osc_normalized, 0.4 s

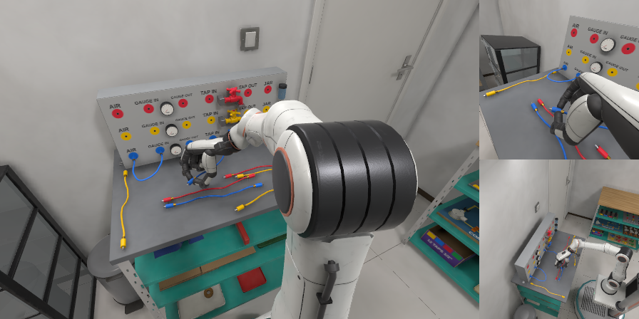R 570 53 65, -10 41 -91, 89 45 10, 0, tips 25 50 153, 26 79 156, 9 64 89, -14 61 80, -31 59 72. Base. Head -23 38. Camera 20 122 586, 72 -31 -62, -40 -92 0

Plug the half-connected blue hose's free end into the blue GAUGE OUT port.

[0.246, 0.098, 0.000, -0.054, 0.083, -0.582, 1.00, 0.000, 0.000, 0.000, 0.000, 0.000, 0.000, 0.000, 0.000, 0.000, 0.000, 0.000, 0.000, 0.000, 0.000, 0.000, 0.000, 0.000, 0.000, 0.000, 0.000]
